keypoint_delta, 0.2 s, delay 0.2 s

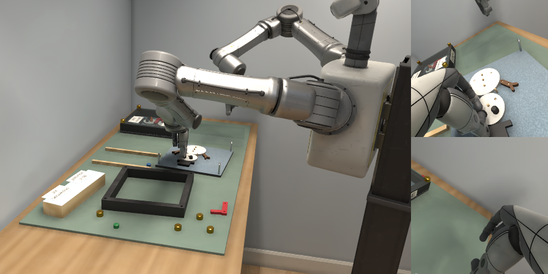R 129 509 1653, 0 100 0, 23 0 97, 21, tips 15 25 122, 17 76 124, 7 47 80, -11 44 71. L -39 599 1411, 12 99 0, -6 1 -100, 0, tips 18 -41 121, 19 -61 123, 7 -47 77, -11 -43 69. Base. Camera 635, 2 35 94, 100 -6 0

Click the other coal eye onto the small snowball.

R449451482490500511500499493t501506500i501494499m500500501r500499500 L497477487500499495500499504t499504500i499496500m500500501r500500501 B500500500
